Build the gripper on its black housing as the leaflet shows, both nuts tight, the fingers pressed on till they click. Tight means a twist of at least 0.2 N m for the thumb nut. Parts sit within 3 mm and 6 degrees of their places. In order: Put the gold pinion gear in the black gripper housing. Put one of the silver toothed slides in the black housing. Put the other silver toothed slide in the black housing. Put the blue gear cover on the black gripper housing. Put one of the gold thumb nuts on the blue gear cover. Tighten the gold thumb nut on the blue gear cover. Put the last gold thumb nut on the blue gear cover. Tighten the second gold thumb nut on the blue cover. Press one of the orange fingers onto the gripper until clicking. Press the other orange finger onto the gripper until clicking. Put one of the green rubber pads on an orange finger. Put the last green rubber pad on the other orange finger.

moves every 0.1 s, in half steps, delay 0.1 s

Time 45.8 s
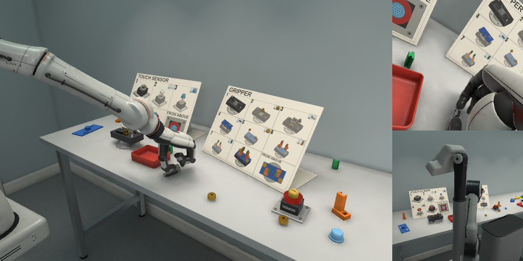C522 R487624472505600503583495556006t524547655i525586657m509561605r486557594l470555585e373512421

Rt500503500i501494500
Rt500504500i501494500
Rt500498500i500498500
Rt501504497i501495496m500500498r500500499l500500499
Rt501510495i502490494m500500496r500500496l501500496
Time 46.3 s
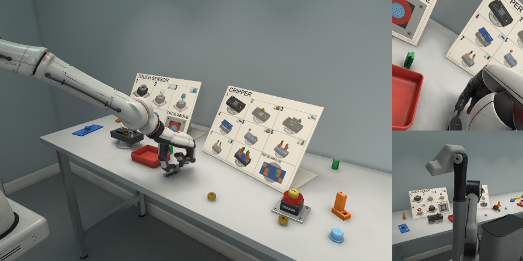C522 R487624472505600503583495556004t524547655i526581658m509561605r486557594l470555585e373512421

Rt501515494i502487493m500500495
Rt501514494i502487493m500500495r500500496l501501496
Rt502515494i503486493m500500495r500500496l501501496
R497494500m500500496r500500496
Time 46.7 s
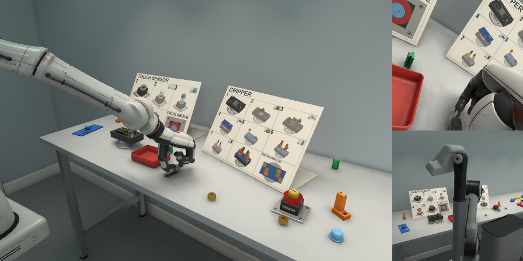C522 R487624472505600503583495556003t524547655i526582657m509562599r486557589l470556580e373512421

R497488500m500500496r500501496l500501497
R499474502i502486492m500500496r500501496l500501497
R500456500t502515493m500500496r499501496l500501497
R498456499m500501496r499501497l500501497
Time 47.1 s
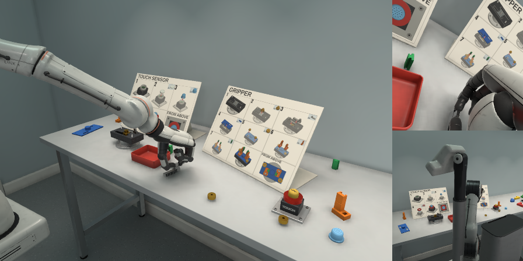C522 R487621473505600503583494556003t524547655i527581657m509562593r487557584l470557575e370511420

R497476497
Rm500502498r500502498l500501498
hold
hold
Rm500500499r499502499l500501500
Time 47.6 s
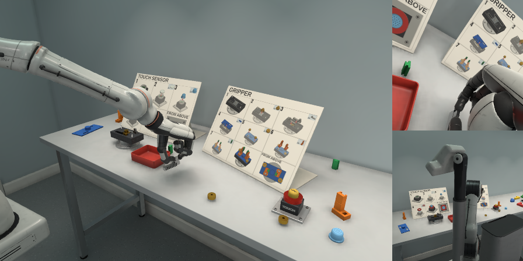C522 R487616472505600503583495556004t524547655i527581657m509564589r486560580l469559572e369511420

hold
R499498502
hold
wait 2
R495470506500488500500
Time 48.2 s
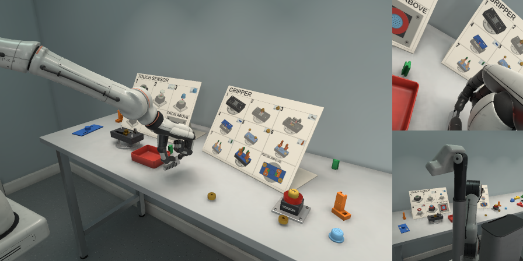C522 R487617473505600503583495556004t524547655i527581657m509564589r485561580l469560572e369511420

R490438515500474500500
R477410528500460500500
R461400540500446500500
R444410555500440503500
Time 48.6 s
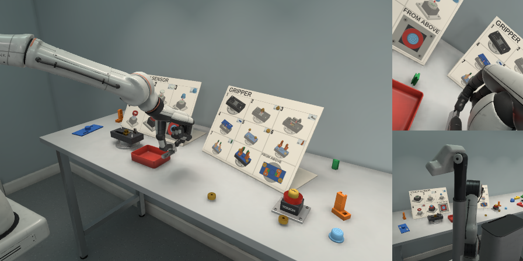C522 R482600479505600503563494577004t524547655i527581657m509564589r485561580l469560572e366510419

R432432566500440503500
R422452575499440504500
R411464582499440504500
R407482584501444506500
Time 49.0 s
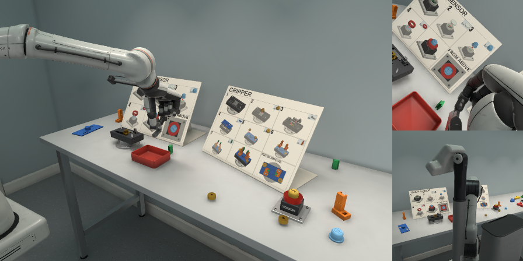C522 R466589494502600503524497597004t524547655i527581657m509564589r485561580l469560572e366510421

R403494585501444506500
R404506584499446504500
R404512584499448504500
R402520583499450504500t503516492i501487493
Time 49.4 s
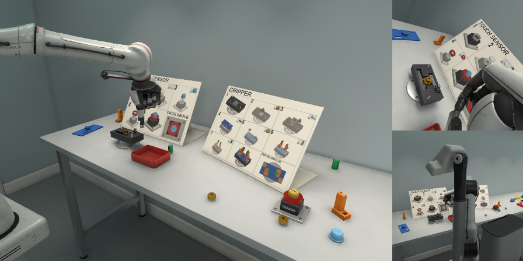C522 R445589513500600502484498599004t524547655i527581657m509564589r485561580l469560572e368511426

R404526581500448503500
R408536579500448503500
R410542579499446504500
R421548567499450504500
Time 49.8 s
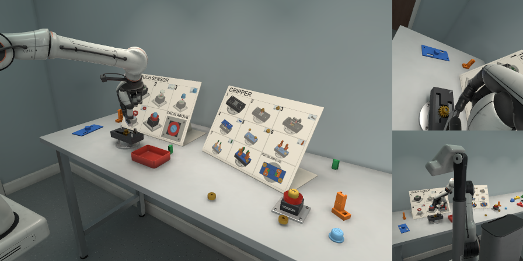C522 R425597531499600500447500585004t525547656i526581657m509564589r485561580l469560572e373515437

R438546552500458503500
R459536533503470503500
R472526521503480503500
R488512508502490501500
